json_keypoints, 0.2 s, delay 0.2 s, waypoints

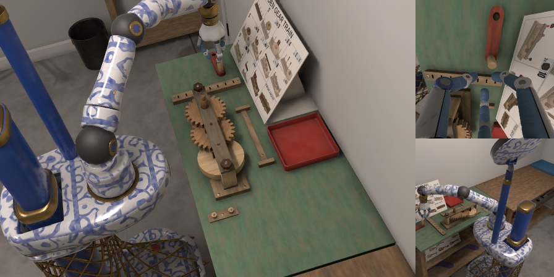R 497 414 952, -1 -1 -100, 91 -41 0, 31, tips 0 -23 146, 20 11 146, -21 12 146. Base. Camera 269 -951 2092, 7 66 -75, 96 -25 -13
{"arm": {"points": [497.4, 414.9, 1071.7, 473.5, 424.4, 951.7, 519.7, 403.5, 951.6], "thumb": [0.0, -23.3, 146.5], "index": [20.0, 11.4, 146.5], "middle": [-20.6, 11.6, 146.2]}, "base": [0.0, 0.0, 0.000]}

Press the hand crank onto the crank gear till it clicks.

{"arm": {"points": [510.9, 437.4, 1051.7, 488.5, 449.7, 931.7, 533.2, 424.5, 931.7], "thumb": [0.0, -23.6, 146.6], "index": [20.5, 11.5, 146.7], "middle": [-21.1, 11.7, 146.3]}, "base": [0.1, -0.3, 0.001]}
